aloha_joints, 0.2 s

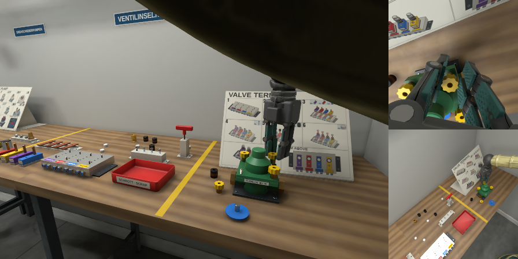R joints 139 5 14 71 -14 -69 35, 892 -173 112, 0 0 -100, -38 -92 0, 26. Torso joints 417. Base. Camera 313 -227 321, 84 48 -26, 50 -87 -1
[2.420, 0.093, 0.241, 1.248, -0.241, -1.210, 0.605, 0.24, 0.417, 0.000, 0.000, 0.000]

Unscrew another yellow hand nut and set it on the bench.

[2.398, 0.153, 0.350, 1.242, -0.357, -1.234, 0.255, 0.15, 0.417, 0.000, 0.000, -0.001]
